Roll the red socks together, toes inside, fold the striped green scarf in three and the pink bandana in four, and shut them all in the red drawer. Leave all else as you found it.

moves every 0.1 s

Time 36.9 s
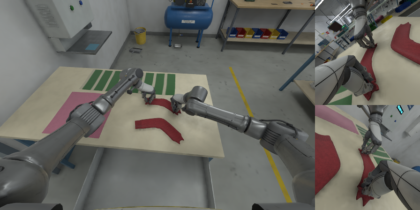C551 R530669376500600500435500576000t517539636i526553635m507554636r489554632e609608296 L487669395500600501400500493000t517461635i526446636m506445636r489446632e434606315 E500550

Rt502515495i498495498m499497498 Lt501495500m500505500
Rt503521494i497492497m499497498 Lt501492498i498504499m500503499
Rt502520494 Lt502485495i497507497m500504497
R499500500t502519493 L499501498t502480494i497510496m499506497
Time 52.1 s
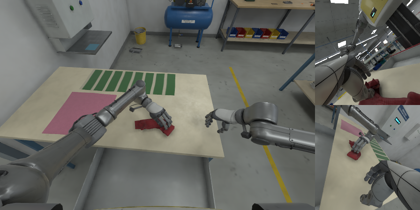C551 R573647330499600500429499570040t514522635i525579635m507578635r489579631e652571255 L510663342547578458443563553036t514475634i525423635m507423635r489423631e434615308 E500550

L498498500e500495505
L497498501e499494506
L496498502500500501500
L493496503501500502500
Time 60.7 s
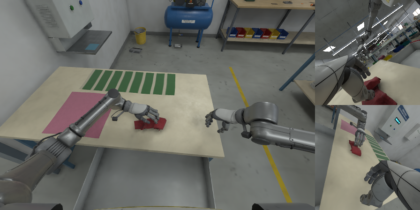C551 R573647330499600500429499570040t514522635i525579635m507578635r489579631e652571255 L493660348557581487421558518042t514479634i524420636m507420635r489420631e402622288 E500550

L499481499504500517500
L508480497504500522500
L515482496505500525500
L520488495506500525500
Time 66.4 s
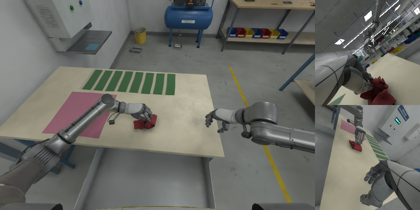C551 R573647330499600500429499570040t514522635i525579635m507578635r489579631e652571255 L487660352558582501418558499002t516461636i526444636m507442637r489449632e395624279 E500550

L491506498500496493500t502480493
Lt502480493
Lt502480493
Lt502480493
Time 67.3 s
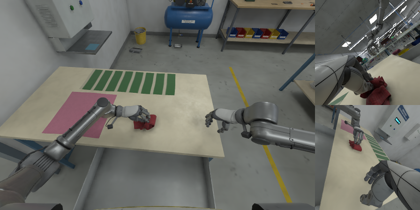C551 R573647330499600500429499570040t514522635i525579635m507578635r489579631e652571255 L486662351563578503423563497002t516461635i526444636m507442637r489449632e395626275 E500550

Lt502480493
Lt502480493
Lt502480493
Lt502483495i497509497m499505497r500498500
Lt500496497i499496500m499494498r500492500
L499499499t498511499i500483501m499484499r500480501
Lt497517499i501477500m500479500r500478500
Lt497518500i499478498m500484500
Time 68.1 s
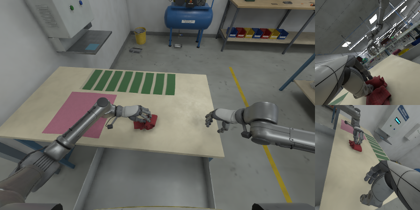C551 R573647330499600500429499570040t514522635i525579635m507578635r489579631e652571255 L486662351563578503423563497024t515470634i526431637m506428636r489431632e395626275 E500550

Lt499509500i499488498r500490499
Li499497499m500498499r500494500
Lr500496500
hold
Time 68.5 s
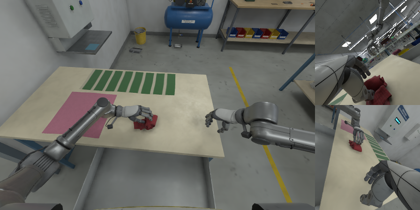C551 R573647330499600500429499570040t514522635i525579635m507578635r489579631e652571255 L486662351563578503423563496042t514479634i525420635m507420635r489421632e395626275 E500550

hold
L499499499
hold
L498498499
L496498499
L494497499500500501500
L492496498500500502500
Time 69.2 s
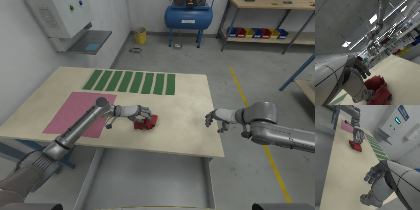C551 R573647330499600500429499570040t514522635i525579635m507578635r489579631e652571255 L484661351563578503422563496042t514479634i525420635m507420635r489420632e394626275 E500550

L490494498500500504500
L490491499499500507500e486486506
L493487499499500512500
L498483499499500516500
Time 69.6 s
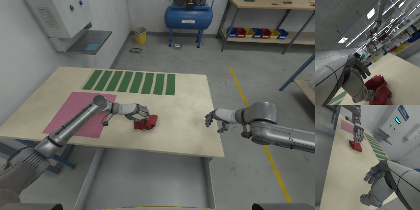C551 R573647331499600500429500570040t514522635i525579635m507578635r489579631e652571255 L480658351553585502415553496042t514479634i525420635m507420635r489420632e388620277 E500550

L506482499499500521500
L514484500499501525500
L520488500499500526500
L525493500499500525500
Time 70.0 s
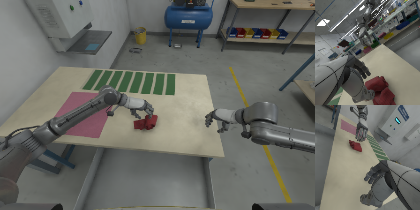C551 R573647331500600500429500570040t514522635i525579635m507578635r489579631e653571255 L483653351525597501403525496042t514479634i525420635m507420635r489420632e388609291 E500550

L525497500499500523500
L521499500499500519500
L514499500500500513500
L506499499
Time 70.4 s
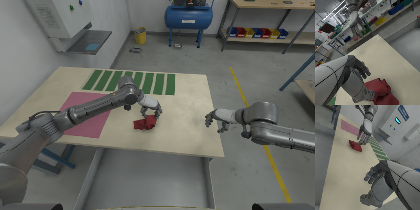C551 R573647330499600500429500570040t514522635i525579635m507578635r489579631e652571255 L492652351491600499401491496042t514479634i525420635m507420635r489420632e399605304 E500550

hold
hold
hold
hold
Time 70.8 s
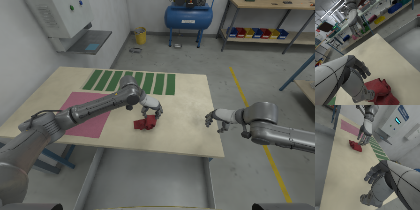C551 R573647330500600500429499570040t514522635i525579635m507578635r489579631e652571255 L492652351490600500401490496042t514479634i525420635m507420635r489420632e400605304 E500550

L502501499500500503500t500501500i500499500m500499500r500498500
L504503499500499506500i500498500m500498500
L508507499500500510500
L511510498499500514500t500501500
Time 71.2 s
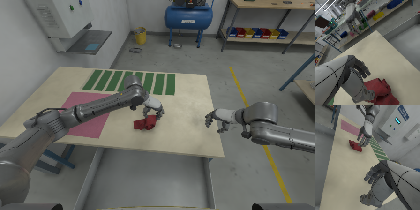C551 R573647330499600500429500570040t514522635i525579635m507578635r489579631e652571255 L493654351484599499401484495044t514479634i525419635m507419635r489418632e405604307 E500550

L511513499499500516500
L510516499500500515500
L506517498500500511500
L502516498500500507500
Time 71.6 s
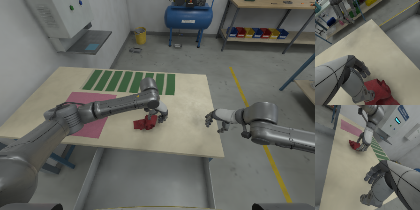C551 R572647330499600500429499570040t514522635i525579635m507578635r489579631e652571255 L497661351460592498408460495045t514480634i525418635m507418635r489418632e416603313 E500550

L499514498500500504500
L499511499
L499506499
hold
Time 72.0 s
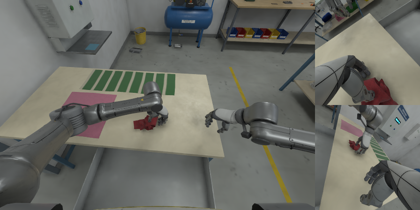C551 R572647330499600500429499570040t514522635i525579635m507578635r489579631e652571255 L497666351457590497410457495045t514480634i525418635m507418635r489418632e419604313 E500550

hold
hold
L499500499t501496500i500503500m500503500r500503500
Lt501494500i500505500m500505500r500505500
L499500499t501494500i500505500r500505500
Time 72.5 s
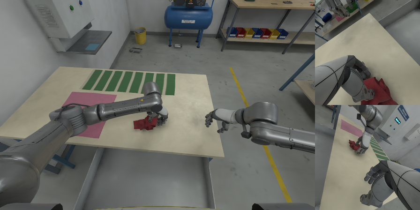C551 R573647330499600500429499570040t514522635i525579635m507578635r489579631e652571255 L497666351457590498410457495038t514476634i525422635m507422635r489422632e419605313 E500550

L498500499t501495500i500505500m500505500r500505500
L497500499t501495500i500505500m500505500r500506500
L497500499t501495500i500505500m500505500r500506500
L498501499500500499500t501495500i500505500m500505500r500506500
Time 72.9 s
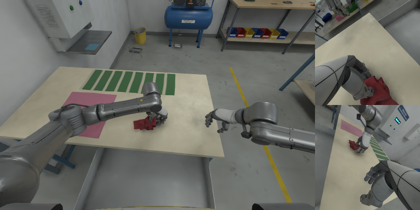C551 R573647330499600500429499570040t514522635i525579635m507578635r489579631e652571255 L496667351457590498410457495026t515470635i525428635m507428635r489429632e418605312 E500550

L498501499t501495500i500505500m500505500r500506500
L497500499500500499500t501495500i500505500m500505500r500506500
L497500499t501495500i500505500m500505500r500506500
L497501498500500499500t501495500i500505500m500505500r500506500
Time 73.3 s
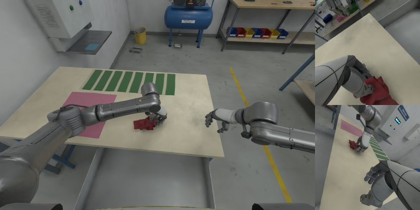C551 R573647330499600500429499570040t514522635i525579635m507578635r489579631e652571255 L496667351458591498409458496015t516465635i525434636m507434635r489436632e417605312 E500550

Lt501494500i500505500m500505500r500506500
L497501499501500499500t501494500i500506500m500505500r500506500
Lt501493500i500506500m500505500r500506499
L497501499500500499500t501492499i500506500m500505500r500506499
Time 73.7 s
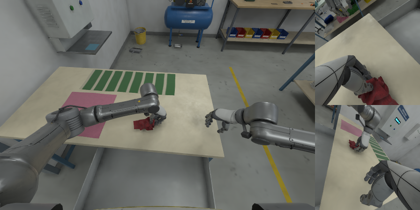C551 R573647330499600500429499570040t514522635i525579635m507578635r489579631e652571255 L495668351460591498409459495006t516462636i525440636m507439636r489443631e416606311 E500550

L497502499t502491499i500507499m500505500r500506500
L497502499t501496499i500508499m500506500r500505500
L496502499500500499500i499508498m500507499
L495501499500500498500i499503499m500508499
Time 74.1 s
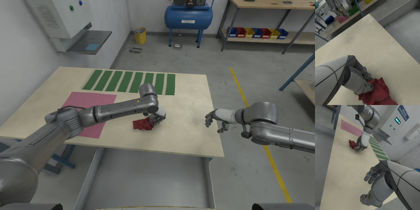C551 R572647330499600500429499570040t514522635i525579635m507578635r489579631e652571255 L495668351461592498408461495004t516464636i526445636m507444637r489448631e415606311 E500550

L495499499500500496500t502486497i498504499m500503498
L493494499500500492500t503480494i498507497m499503497
L491488499501500488500t503475492i498510496m499505496
L489484499502499483500t503477493
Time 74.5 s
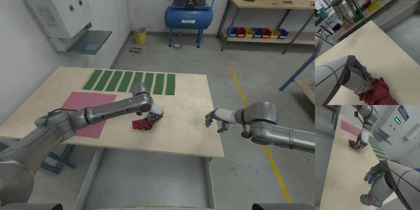C551 R572647330499600500429499570040t514522635i525579635m507578635r489579631e652571255 L493664351474597499404474495001t517461636i526443636m507443636r489449631e409606308 E500550

L487482498502498479500t503478493i497511496
L485482498502495477500t503479493
L483484498503493476500t503479493
L481489497504491475500t502479493
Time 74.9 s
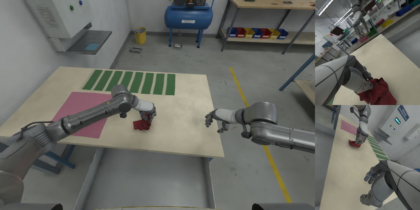C551 R573647330499600500429499570040t514522635i525579635m507578635r489579631e652571255 L488658350508600503401509487001t517460636i526442637m507442636r489449631e393610295 E500550

L479494495504489475500t502479493
L478499494505488476500t502480493
L477503492506489477500t502480493
L476508490506490479500t502480493
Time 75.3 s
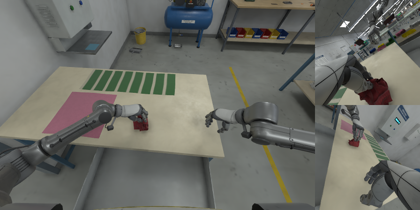C551 R573647330499600500429499570040t514522635i525579635m507578635r489579631e652571255 L480657348541590514414543473001t517459636i526442637m507442637r489449631e381616274 E500550

L477511490506490481500t502480493
L481510491506491484500t502480493e495513462
L485508492505493488500t502480493
L492505495502496493500t502480493
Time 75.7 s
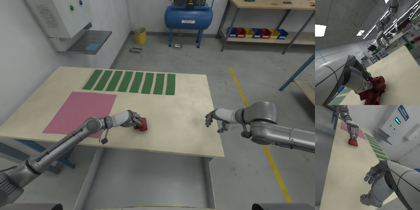C551 R573647331499600500429499570040t514522635i525579635m507578635r489579631e653571255 L474661346556579525428561468001t517459636i526442637m507442637r489449631e378621257 E500550

Lt502480493
Lt502480493
L499499500t502480493
Lt502480493
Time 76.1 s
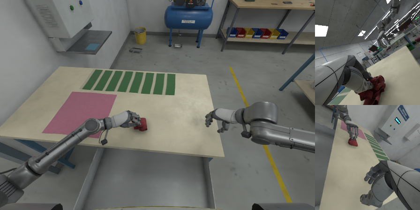C551 R573647331499600500429500570040t514522635i525579635m507578635r489579631e652571255 L473661346557578526429563467001t517459636i526442637m507442637r489449631e378622255 E500550

Lt502480493
Lt502485495i498509497m500503498r500496501
Lt499504499i500491501m500487500r500483503
Lt496525499i501473500m500473500r500464502
Lt495533499i499468499m499470499r500464500
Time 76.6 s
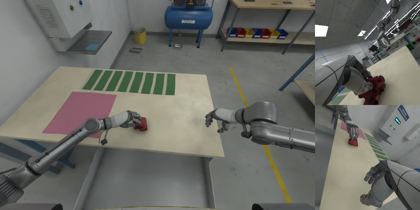C551 R573647331499600500429500570040t514522635i525579635m507578635r489579631e652571255 L473661346557578526429563468007t517460635i526438637m507435636r489438634e378622255 E500550

Lt495528499i498478498m500480499r500477498
Li498487498m500488499r500490497
Lr500496498
Lt500501500
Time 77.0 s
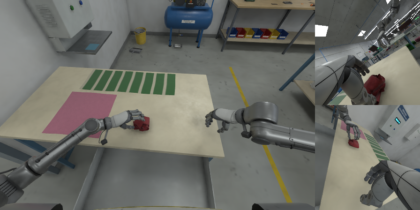C551 R573647331499600500429500570040t514522635i525579635m507578635r489579631e652571255 L473661346557578526429563468069t512492634i525407636m507407636r488407631e378622255 E500550

hold
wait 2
L499499498
L498498498
L497498498
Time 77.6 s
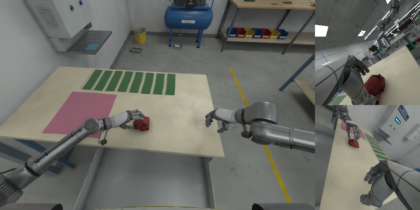C551 R573647331499600500429500570040t514522635i525579635m507578635r489579631e652571255 L473661345557578526429563468070t512492634i525406635m507406636r488406631e378622255 E500550

L495497497500500501500
L493496496
L491495495498500503500
L490492495497500507500
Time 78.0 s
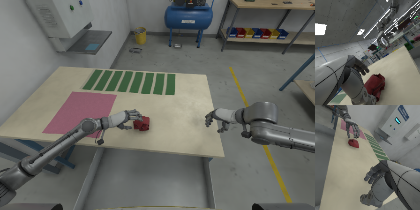C551 R573647331499600500429500570040t514522635i525579635m507578635r489579631e652571255 L469659344554581524427559466070t512492634i525406635m507406636r488406631e375619254 E500550

L494487496495500511500
L499483498493501515500
L506483501491501519500
L513485505490500522500
